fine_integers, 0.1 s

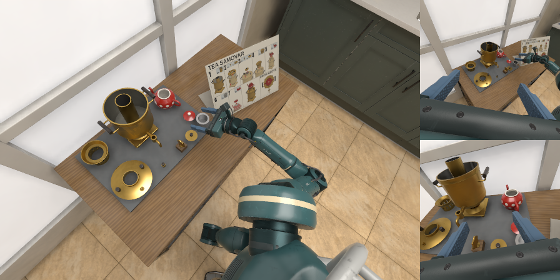R 294 -552 211, 88 -27 -40, -29 -96 0, 82. L 378 44 571, 29 -83 -48, -96 -26 -12, 110. Base. Camera 240 -121 971, -1 -41 -91, -98 -16 8
29393,-55188,21089,24768,-3702,16183,8242,37784,4422,57149,17923,-14716,11759,11000,0,0,0

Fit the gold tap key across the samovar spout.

29077,-52178,17487,24752,-3684,16202,4242,37777,4430,57157,17918,-14715,11762,11000,0,-1,0
